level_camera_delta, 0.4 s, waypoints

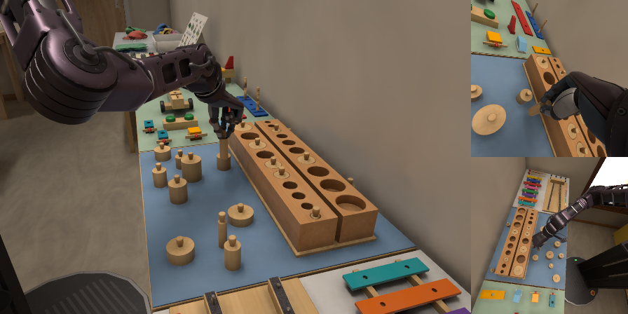R -30 307 731, 1 100 0, 60 0 80, 4, tips 13 29 104, 20 44 106, 5 47 105, -8 33 50, -18 33 45. Base. Camera 423, 0 45 89, 100 1 0

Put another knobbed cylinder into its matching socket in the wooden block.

R560462576500505500496t501508498i499495498m500496498r500501499l500501499 B500500500
